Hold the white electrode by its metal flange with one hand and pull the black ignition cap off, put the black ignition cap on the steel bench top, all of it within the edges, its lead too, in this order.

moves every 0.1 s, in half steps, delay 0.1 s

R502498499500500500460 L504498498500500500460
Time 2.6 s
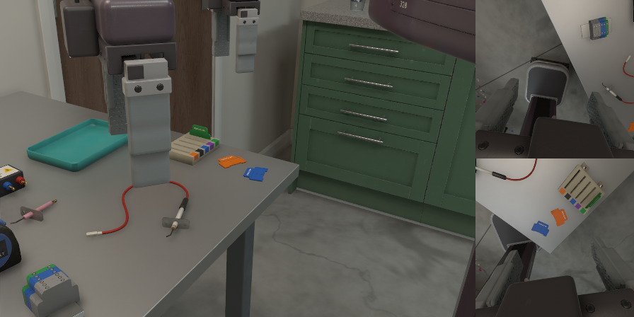C526 R500553453501600500462501592094e520429446 L481545348501600500461500592094e531439347

R499502492497494503460 L504502509499504503460
R491508484492482507460 L504510526499508507460
R484516472487474510478 L507520549497512510466
R478522462485470511500 L510526567497516510500
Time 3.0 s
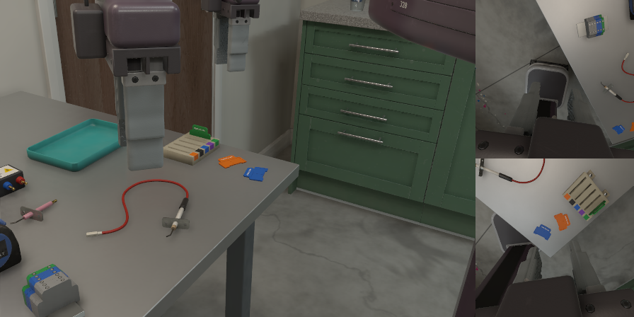C526 R498555451498600496454503589032e520430446 L481547352498600499465500594024e531439349

R476528456484468513500 L512532577498518512500
R475530454482466514500 L512536577498516512500
R475530454482466514500 L510536578498516512500
R477530455483468516500 L510538578498516512500
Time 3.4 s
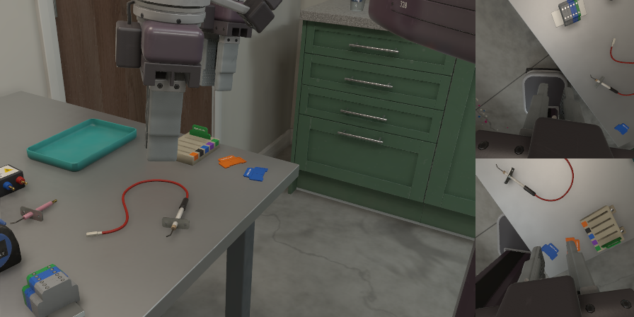C526 R492561442492598482434508574032e522439444 L483554368490599497477500597020e532442359

R478532457483468516500 L510540576498516512500
R480534456482466514500e486550502 L511544575499516513500e501520530
R481536458484468513500e470546506 L511546573499516513500e502516527
R481540460484468513500 L509550574498518512500
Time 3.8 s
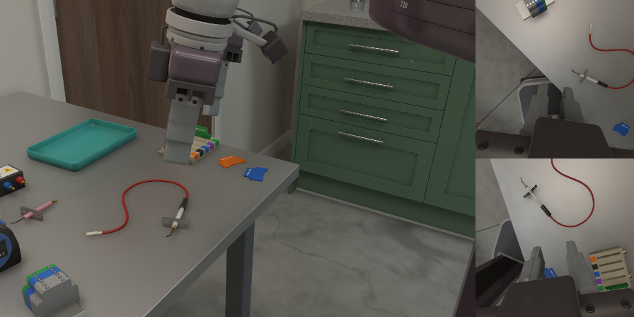C526 R487569433489594468417509555032e521450443 L485563385481598498489500599020e532448370

R485542463482466514500e471554510 L507554571498518512500e502530532
R490542465482468514500 L509558563498516512500
R493540468483468516500 L507560555496516512500
R496536476485468515500 L506556541496516512500
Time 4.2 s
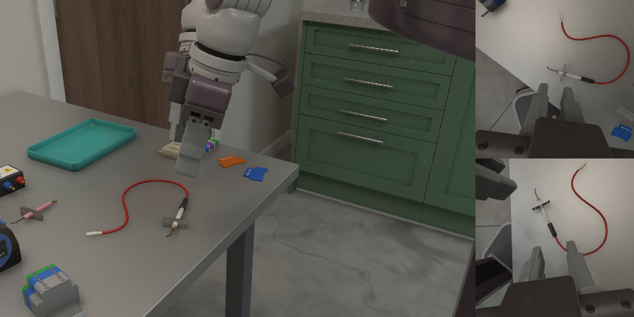C526 R483579425490588454406506533032e515461445 L486576399473596498501502600020e532458381

R501528482486472512500 L504544524498514512500
R504522488487476510500 L503534512500512511500
R503512492492484507500e481520512 L500520504500508506500e514530497
L500508500
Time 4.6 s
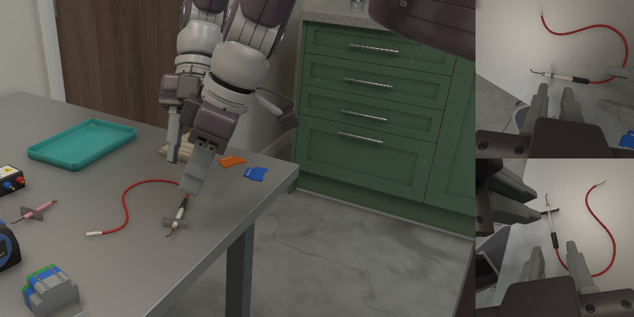C526 R483585422493582444401501513032e512472447 L487585404466594500511504599020e535469386

hold
hold
R502498499
hold
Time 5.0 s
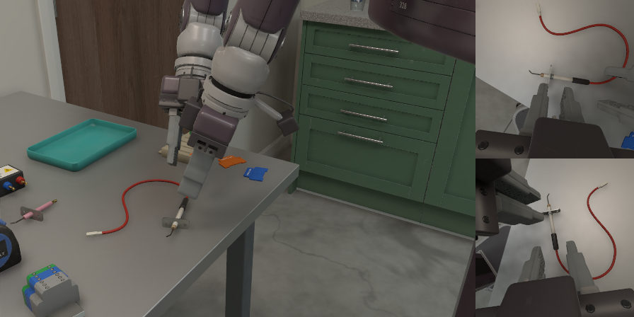C526 R483585421493582443401500512032e511472447 L486586404466594500512504599020e536471385

hold
R504496498 L504496498
L506496498
hold
hold
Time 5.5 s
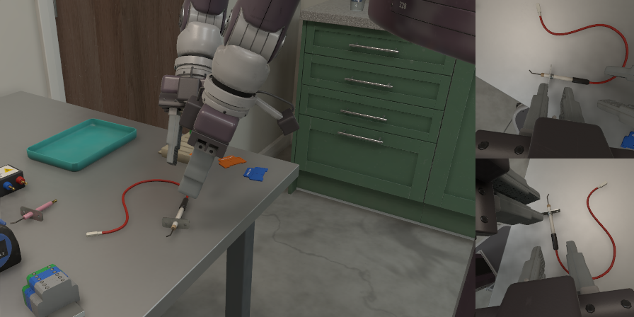C526 R483585421493582443401500512032e511472447 L486585404466594500512504599020e536471385

hold
R500516485 L503518490
R501534470 L504538483
R501544470500498500500 L504546483
R501544480 L503544490
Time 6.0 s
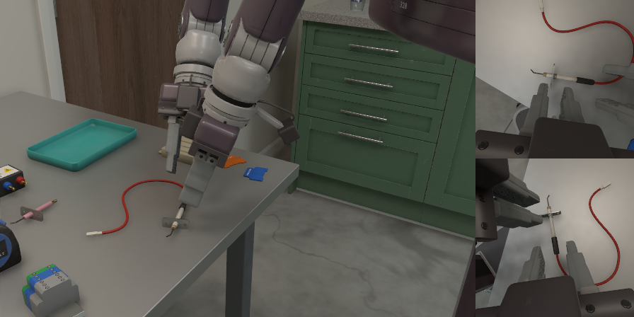C526 R483588418494582443401500512032e510476446 L487590403466594500512504599020e536475384

R503536490 L502534495
R505528496 L504524498501498502500
R504516498 L504514498
R502508499 L504508498
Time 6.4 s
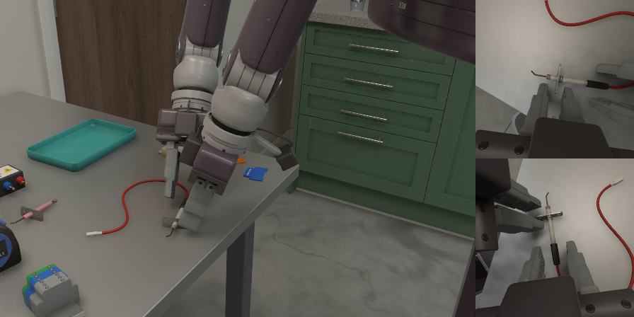C526 R483597416494582443401500511032e508484444 L486598401466594500511504599020e536483384

R501502497
L502500499
hold
L502498499500500500480
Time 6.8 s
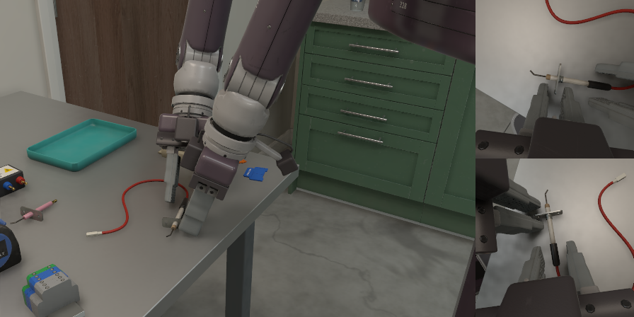C526 R483598416494582443401500511032e508485444 L487599401465594500511504599020e536484383

hold
hold
hold
hold
hold
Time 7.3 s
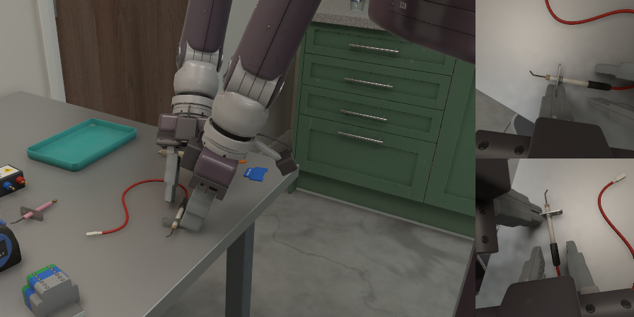C526 R483598415494582443401500511032e508485444 L486599401466594500511504599000e536484384

hold
hold
R504498498
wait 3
R504498498500500500468
hold
hold
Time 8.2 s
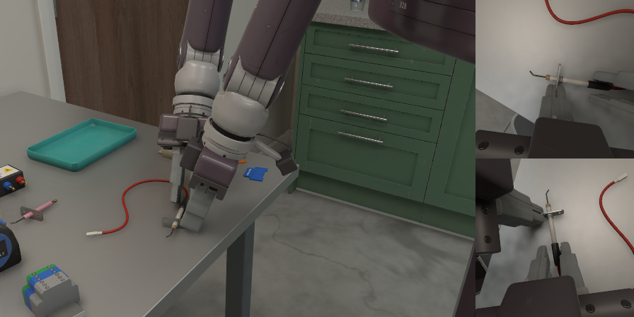C526 R483598416494582443401500511009e508485444 L486599401466594500511504599000e536484384

R502500499
R503500503
R504498509
R504498516
R505498522
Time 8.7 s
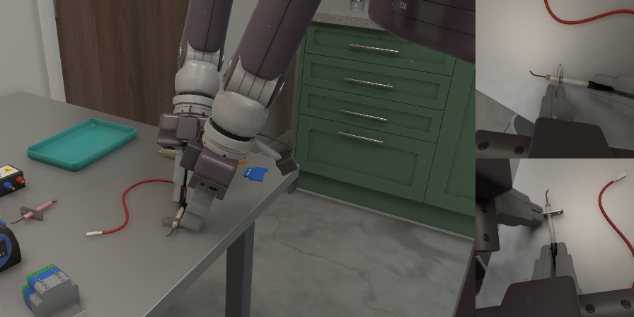C526 R483598416494582443401500511009e508485445 L486599402466594500511504599000e536484384

R504498526
R505496528
R505492522
R504488520
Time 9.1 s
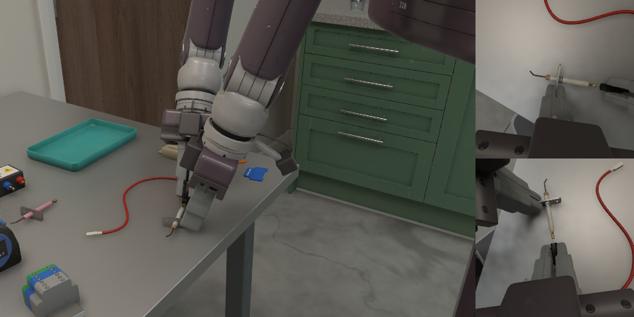C526 R484598421494582443401500511008e509485448 L486599402466594500511504599000e536484383

R504490516
R502502510
R502510506
R503508501
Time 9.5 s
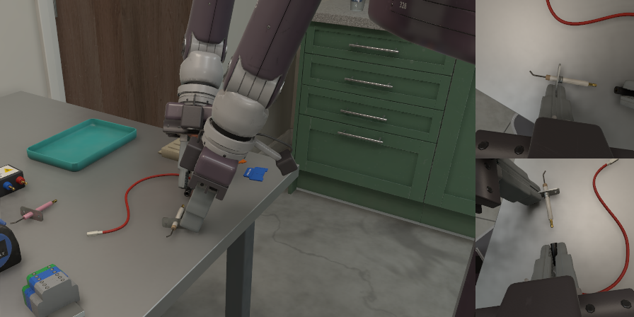C526 R484597424494582443401500511008e509484450 L486599401466594500511504599000e536484384

R502504499
hold
hold
hold
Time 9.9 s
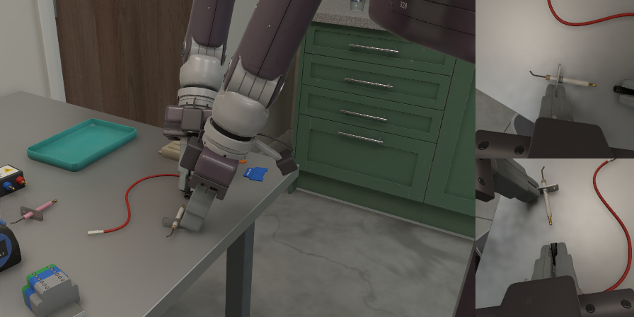C526 R484598425494582443401500511008e509485451 L487599401465594500511504599000e536484384

R502500499500500500519 L502498499500500500516
hold
hold
L504498498
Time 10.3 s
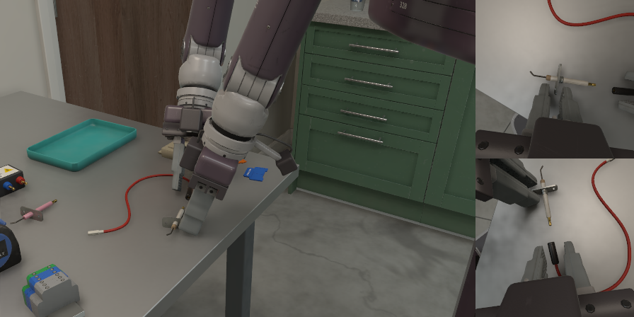C526 R484598425494582443401500511027e509485451 L486599401466594500511504599016e536484384

R506498498 L504496498
R506484498 L503482497
R504464500 L503464497
R504446505 L501444493
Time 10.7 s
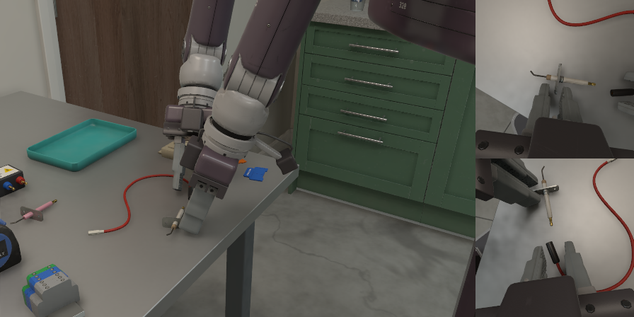C526 R484597425494582443401500511027e509484451 L487598401466594500511504599016e536483383

R504434509500500500540 L504434488500500500540
R505434513500500500540 L502434484500500500540
R504440516500500500540 L501440480500500500540
R503452514500500500526 L501454480500500500540
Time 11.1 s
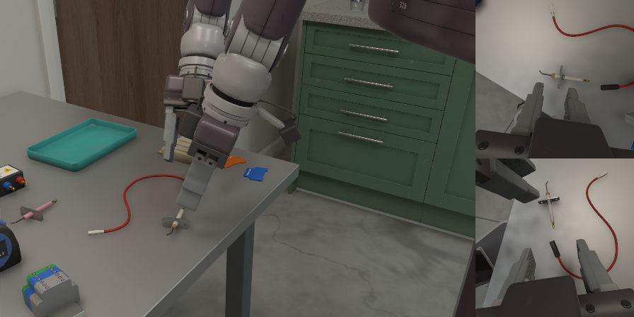C526 R484585427493582443401500511068e512472451 L486585399465594500511504599046e537470381

R503466512 L500468485500500500538
R502482506 L503482490
hold
hold
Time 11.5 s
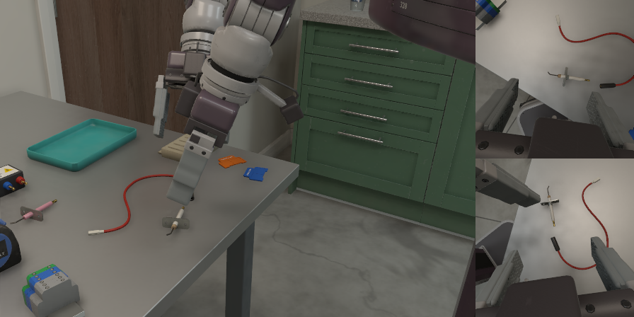C526 R484577430493582443401500511094e514466452 L486578396465594501511504599094e537463379

L502498499
hold
hold
hold
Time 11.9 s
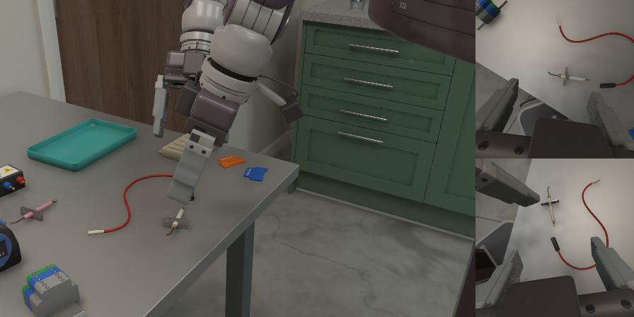C526 R484577430493582443401500511094e514466452 L486578396465594500511504599094e537463379

hold
hold
hold
hold
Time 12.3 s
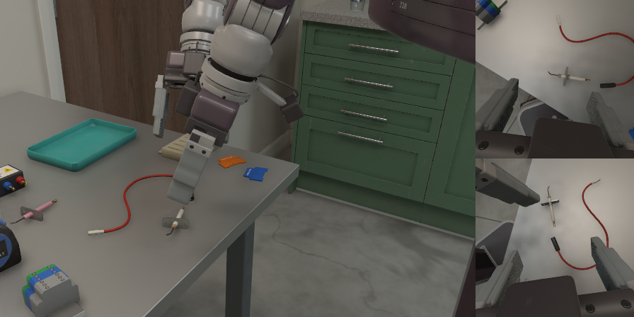C526 R484577430493582443401500511094e514466452 L486578396465594500511504599094e537463379

hold
hold
hold
hold
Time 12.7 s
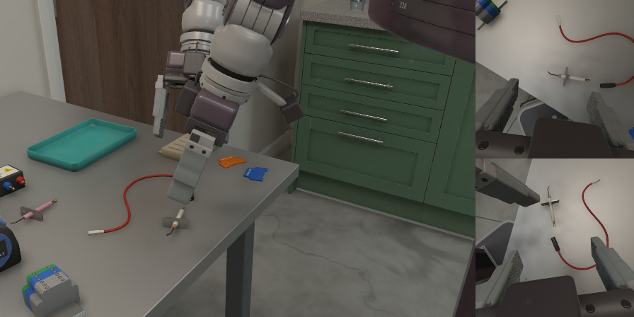C526 R484577430493582443401500511094e514466452 L486578396465594500511504599094e537463379

done
